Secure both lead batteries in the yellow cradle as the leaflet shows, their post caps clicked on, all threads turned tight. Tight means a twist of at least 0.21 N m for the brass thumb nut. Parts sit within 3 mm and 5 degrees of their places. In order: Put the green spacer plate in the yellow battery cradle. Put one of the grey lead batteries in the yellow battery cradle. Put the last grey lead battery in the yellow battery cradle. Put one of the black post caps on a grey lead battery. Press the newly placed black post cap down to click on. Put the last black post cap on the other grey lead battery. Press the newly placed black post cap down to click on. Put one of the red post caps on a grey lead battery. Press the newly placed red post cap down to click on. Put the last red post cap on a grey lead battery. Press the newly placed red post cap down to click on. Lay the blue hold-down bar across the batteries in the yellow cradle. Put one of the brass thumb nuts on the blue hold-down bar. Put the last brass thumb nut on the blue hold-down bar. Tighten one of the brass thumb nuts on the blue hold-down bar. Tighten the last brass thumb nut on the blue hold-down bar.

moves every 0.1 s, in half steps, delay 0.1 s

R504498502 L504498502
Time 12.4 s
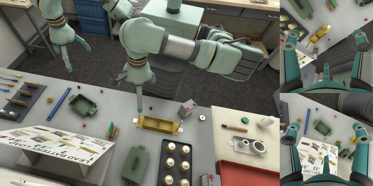C555 R424619378500600500593500463142t500418647i571541647m429541647e417552448 L497619332500600500407500537142t500582647i571459647m429459647e566573326

hold
R501496502
R498494504497500500500
R494490508496502501500
R490488510493502501500
R489486512493502501500e498502520
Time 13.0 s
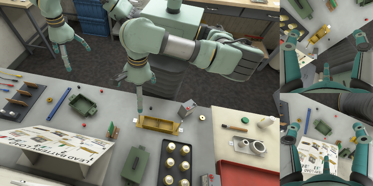C555 R422618378500600498593499462142t500418647i571541647m429541647e417552449 L497619332500600500407500537142t500582647i571459647m429459647e566573326

R485486513490502500500e499504524
R481486515490502500500e499504530
R481484518487502500500e496510537
R478482521484502500500e495514541
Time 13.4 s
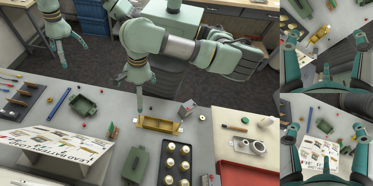C555 R418616381500600491592496461142t500418647i571541647m429541647e416553457 L497619332500600500407500537142t500582647i571459647m429459647e566573326

R477482522483504501500e494518546
R475482523482504500500e494520546
R474484522482502500500e494524549
R474484522480500498500e492530550
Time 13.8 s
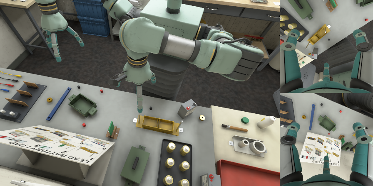C555 R413613384501598479591491460142t500418647i571541647m429541647e415557467 L497619332500600500407500537142t500582647i571459647m429459647e566573326

R475486523479500499500e491536552
R477486522476500499500e491540552
R477490519476500499500e489546550
R480492517475498498500e488552546
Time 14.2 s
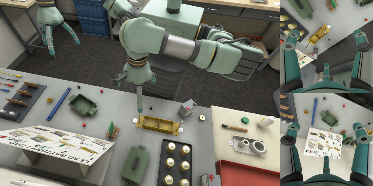C555 R409611387502594467591485462142t500418647i571541647m429541647e414563475 L497619332500600500407500537142t500582647i571459647m429459647e566573326

R483494511475496498500e486558543
R488494507472494497500e485562538
R490494500472492497500e483564532
R493494495470490499500
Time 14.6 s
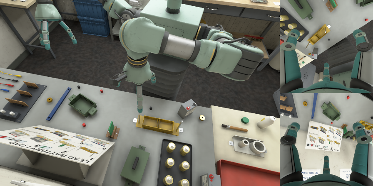C555 R405610388506586449592475469142t500418647i571541647m429541647e411577486 L497619332500600500407500537142t500582647i571459647m429459647e566573326

R498494488472488500500
R503494482470486501500
R509492477470486501500e477574498
R516488469468484503500e474576488
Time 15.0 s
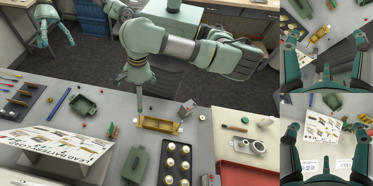C555 R405609384511574434594470482142t500418647i571541647m429541647e407590489 L497619332500600500407500537142t500582647i571459647m429459647e566573326

R522482461468480503500e473572476
R528476456470478504500e472564466
R534478454471478506500e471560459
R537482454477478506500e472552453
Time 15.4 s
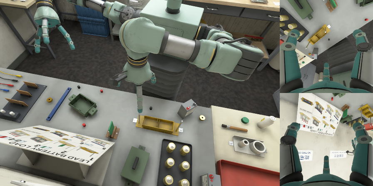C555 R409605376519560423596471501142t500418647i571541647m429541647e403602484 L497619332500600500407500537142t500582647i571459647m429459647e566573326

R541490456485478507500
R542504460494478505500
R545514463502476506500e479522437 Le496502501
R546518465508476506500e482514434
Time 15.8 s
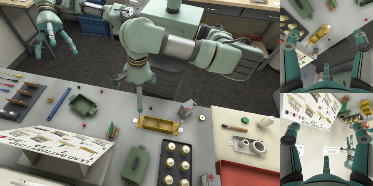C555 R416605369527556422596474515142t500418647i571541647m429541647e399607477 L497619332500600500407500537142t500582647i571459647m429459647e566573326

R549514465510476510500e483504429
R552514465512476511500e486494429
R548516473515478511500e489484436
R543520480519478513500e493476438
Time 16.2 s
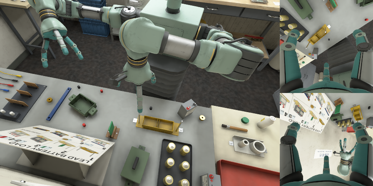C555 R424609363535563430594478527142t500418647i571541647m429541647e396608465 L497619332500600500407500537142t500582647i571459647m429459647e566573326

R538526487523480515500e496468441
R532528495527482517500e498464444
R527526501530486517500e501458448
R521524506530488517500e503456453
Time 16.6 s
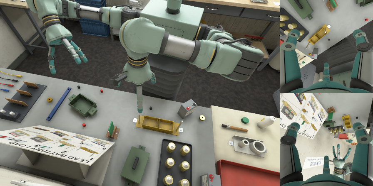C555 R431615361536577448591483537142t500418647i571541647m429541647e395601452 L497619332500600500407500537142t500582647i571459647m429459647e566573326

R516520510530490517500e505454459
R510514512528492518500e509448464
R504510517528494518500e511446470
R498506520527496520500e512446474
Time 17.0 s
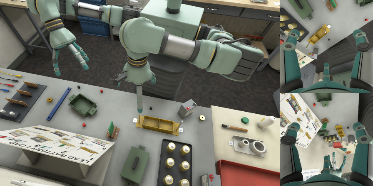C555 R433619363530588463591486539142t500418647i571541647m429541647e396595448 L497619332500600500407500537142t500582647i571459647m429459647e566573326

R495502522525498518500e513448479
R493498524524500519500e514450483
R492494525522500518500e517450486
R489492525520502518500e517454489
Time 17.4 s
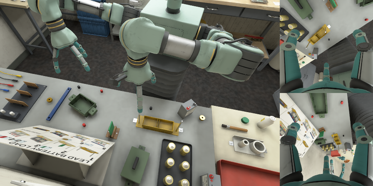C555 R431620367519596478592490538142t500418647i571541647m429541647e399585444 L497619332500600500407500537142t500582647i571459647m429459647e566573326

R486490524518504516500e516456492
R488488526517504514500e516460494
R489486525516504513500e516462494
R489486525515506511500e514468499
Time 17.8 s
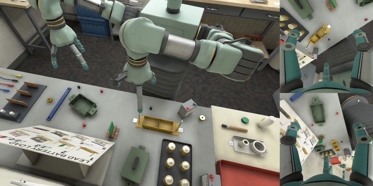C555 R427618372509599490593495535142t500418647i571541647m429541647e402577444 L497619332500600500407500537142t500582647i571459647m429459647e566573326

R489488522512506511500e515470496
R490488519509506508500e513474500
R493488516508504506500
R496490514507504505500
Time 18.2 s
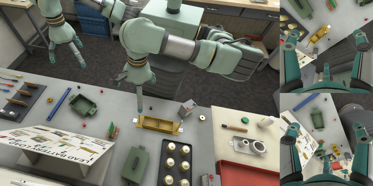C555 R425617376503600497595498532142t500418647i571541647m429541647e404571445 L497619332500600500407500537142t500582647i571459647m429459647e566573326

R497492513507502505500
R499494508
hold
hold
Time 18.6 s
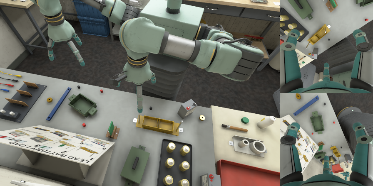C555 R423616378500600500595500531142t500418647i571541647m429541647e405569445 L497619332500600500407500537142t500582647i571459647m429459647e566573326

hold
hold
hold
R505494503
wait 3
R505502522 L488514495500496500500
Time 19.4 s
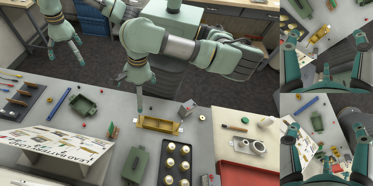C555 R424615378500600500595500531142t500418647i571541647m429541647e405569445 L497619332500600500407500537142t500582647i571459647m429459647e566573326

R504510546500496500500t500503500i498499500m502499500e484530528 L469530487500492500500t500497500i497502500m503502500
R502518571500494500500t500506502i492495503m508495503e475554549 L448552478500488500500t500494502i492505503m508505503
R499522587500492500500t500503500i498499500m502499500e474566560 L434562474498486501500t500497500i498501500m502501500
R499522594500492500500t500504501i495497502m505497502e478572565 L429572470498486501500t500496501i494503502m506503502
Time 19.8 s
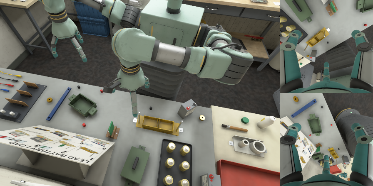C555 R424618387500600500594500533139t500422648i567538648m433538648e403574450 L490626329500600500405500532138t500578648i567462648m433462648e561576326

R502520591500490500500t500512503i484491504m516491504e484568565 L429572470498484501500t500488503i484509504m516509504
R504516577501492502500t500502499i499499499m501499499 L432574471500484500500t500497499i498501499m502501499
R504512559501494502500t500500498i502501497m498501497 L435576471500484500500
R504506533t500498497i506503496m494503496 L443584475498486501500t500502497i505497496m495497496
